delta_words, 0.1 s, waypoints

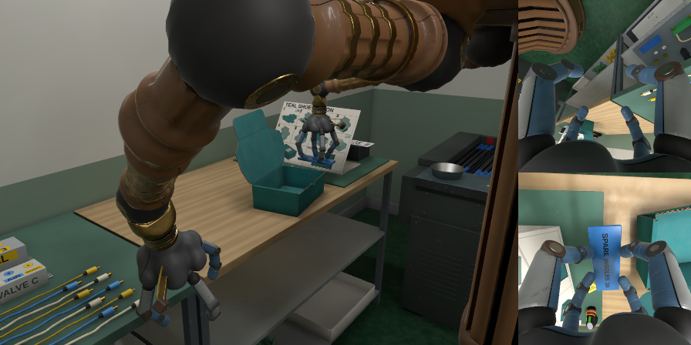R 238 523 1706, 0 100 1, -99 0 -12, 74, tips 0 -41 177, 46 3 177, 2 52 177, -38 -2 177. L -149 513 725, 13 92 38, -67 36 -65, 109, tips 0 64 179, 64 0 179, 0 -64 179, -65 0 179. Base. Camera 642, 0 33 94, 100 1 0

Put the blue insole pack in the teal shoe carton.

R left 50 up 20 near 80 tipnear 1 cw 1 tipleft 1 close 15t500502499i493497498m498496499r507503497 L near 1 ccw 1 open 1t500500500i500500500m500500500r500500500 B500500500
